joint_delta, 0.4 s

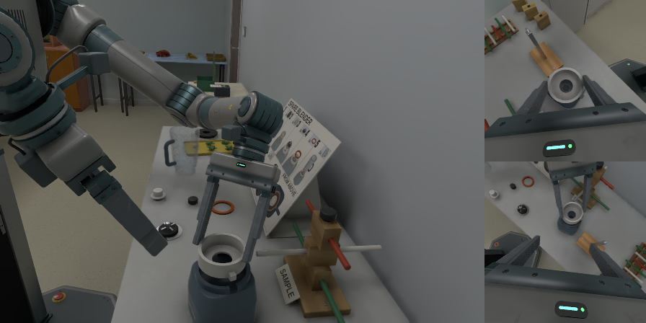R joints 121 64 -133 132 -98 43 17, 513 -251 283, 29 37 -88, 78 -63 0, 128. L joints 56 4 -55 74 -108 85 -49, 625 -141 165, -14 -52 -84, -97 25 1, 89. Torso joints 782. Base. Camera 709 -596 550, -12 90 -42, 99 15 6

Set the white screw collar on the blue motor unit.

L495500497496498494495490 B500500500
